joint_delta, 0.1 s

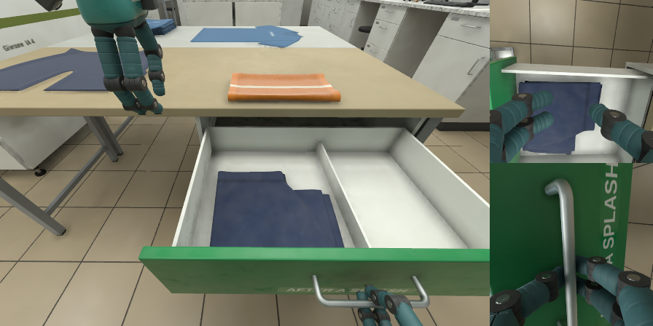R joints 36 43 -115 116 -45 -99 -57, 261 -193 90, 89 -1 -46, -46 -1 -89, 0, tips 0 -9 145, 12 5 145, -12 3 146. L joints 102 54 -98 102 -85 66 68, 470 137 318, 9 -1 -100, 100 1 9, 34, tips 0 26 145, 12 -26 146, -12 -25 146. Torso joints 485. Base. Head 0 43. Camera 191 0 438, 73 0 -68, 0 -100 0

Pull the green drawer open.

R498500498502498498500505t500493499i500510500m500510500 L500500500501500500500501t500501500i500500500m500500500 B500500500
